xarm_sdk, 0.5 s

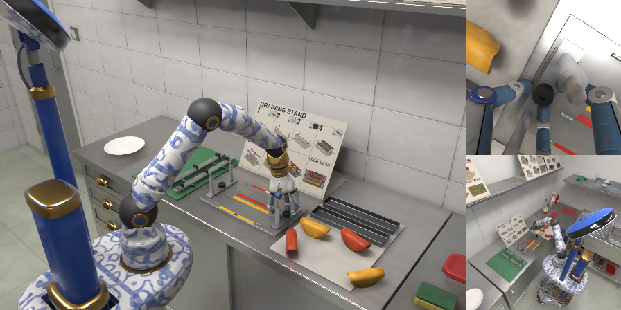R 515 -196 936, 0 -19 -98, 0 98 -19, 37, tips 0 -26 147, 23 13 146, -23 13 146. Base. Camera -476 -898 1816, 64 61 -47, 67 -74 -4
arm.set_servo_cartesian([515.0, -196.0, 936.3, -169.2, 0.1, -179.8])
arm.set_gripper_position(219)
arm.move_thumb(0.0, -26.4, 146.5)
arm.move_index(22.8, 13.4, 146.2)
arm.move_middle(-22.7, 12.9, 146.4)
base.move(0.0, 0.0, 0.0)

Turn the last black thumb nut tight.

arm.set_servo_cartesian([498.9, -205.7, 938.1, -169.2, 0.1, -179.8])
arm.move_thumb(0.0, -26.2, 146.8)
arm.move_index(22.1, 13.8, 146.1)
arm.move_middle(-22.6, 12.5, 146.3)
base.move(0.0, 0.2, 0.1)
